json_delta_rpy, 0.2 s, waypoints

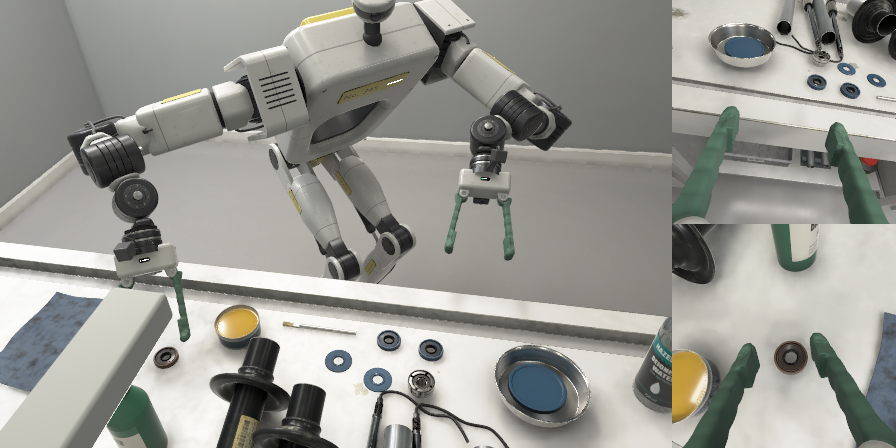R 516 -715 887, 63 -20 -75, -30 -96 0, 58. L 705 -137 929, 59 -63 -50, -72 -69 1, 96. Camera 1191 -752 1572, -68 41 -61, 55 83 -5

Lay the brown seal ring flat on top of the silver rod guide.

{"right": {"position": {"x": 6.4, "y": -5.0, "z": -22.4}, "rotation": {"roll": -0.1, "pitch": -0.2, "yaw": 0.0}, "grip": 0.45}, "left": {"position": {"x": -0.1, "y": -0.1, "z": 0.1}}}
